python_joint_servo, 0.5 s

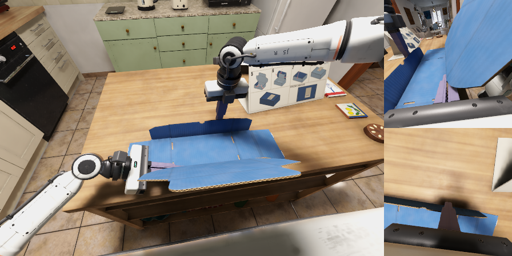R joints 102 31 -116 87 -79 70 52, 521 -176 919, 3 0 -100, -1 -100 0, 0. L joints 14 38 -39 114 90 -55 120, 339 -14 893, -1 -90 -43, -100 2 -1, 2. Torso joints 397. Base. Head -9 52. Camera 144 -11 1359, 62 -9 -78, -15 -99 0
right.servo_j([1.784, 0.544, -2.030, 1.516, -1.384, 1.223, 0.908])
right.gripper.move(0.000)
left.servo_j([0.239, 0.671, -0.685, 1.993, 1.572, -0.962, 2.092])
left.gripper.move(0.002)
torso.move(0.397)
base.move(0.000, 0.000, 0.000)
head.move(-0.151, 0.900)

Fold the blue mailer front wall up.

right.servo_j([1.794, 0.600, -2.059, 1.676, -1.417, 1.197, 1.007])
left.servo_j([0.228, 0.671, -0.683, 1.992, 1.565, -0.946, 2.099])
left.gripper.move(0.000)
head.move(-0.151, 0.898)
